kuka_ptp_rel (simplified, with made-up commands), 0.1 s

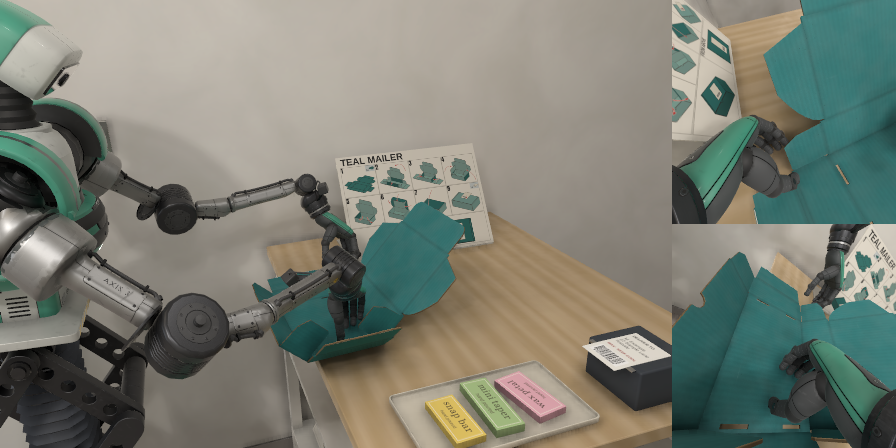R joints 48 20 -52 70 69 -62 -45, 531 -17 17, 1 0 -100, 28 96 0, 44, tips 15 17 124, 21 76 125, 4 76 125, -13 77 122, -28 78 109. L joints 44 19 -8 56 43 -76 5, 606 247 44, -26 -44 -86, -96 2 28, 44, tips 15 -18 124, 21 -76 125, 4 -77 125, -13 -77 122, -27 -79 109. Torso joints 318. Base. Camera 271 -985 624, 25 91 -35, 96 -28 -5

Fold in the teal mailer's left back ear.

R: PTP_REL {A1 -0.01, A2 0.01, A3 -0.02, A4 0.07, A5 -0.04, A6 0.00, A7 0.06}
R: GRIP(39.8)
R: SET_thumb({thumb_x -0.1, thumb_y 1.0, thumb_z 0.0})
L: PTP_REL {A1 -1.61, A2 -0.08, A3 0.03, A4 2.98, A5 -0.30, A6 -0.38, A7 1.30}
L: GRIP(43.6)
